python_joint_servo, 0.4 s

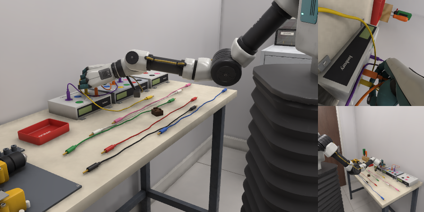R joints 30 19 69 41 -28 -98, 691 -408 72, 75 -52 -40, 58 81 4, 0, tips 12 35 106, 19 55 108, 7 43 64, -10 41 57, -22 41 52. Torso joints 362. Base. Camera 364 706 390, 4 -94 -33, -100 -4 -1
arm.servo_j([0.520, 0.339, 1.204, 0.710, -0.490, -1.709])
arm.gripper.move(0.000)
arm.move_thumb(0.012, 0.035, 0.106)
arm.move_index(0.019, 0.055, 0.108)
arm.move_middle(0.007, 0.043, 0.064)
arm.move_ring(-0.010, 0.041, 0.057)
arm.move_little(-0.022, 0.041, 0.052)
torso.move(0.362)
base.move(0.000, 0.000, 0.000)

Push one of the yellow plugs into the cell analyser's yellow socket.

arm.servo_j([0.518, 0.337, 1.211, 0.705, -0.483, -1.711])
arm.move_thumb(0.018, 0.042, 0.104)
arm.move_index(0.020, 0.048, 0.105)
arm.move_middle(0.007, 0.044, 0.063)
arm.move_ring(-0.011, 0.042, 0.056)
arm.move_little(-0.021, 0.041, 0.051)
base.move(0.000, 0.000, -0.001)
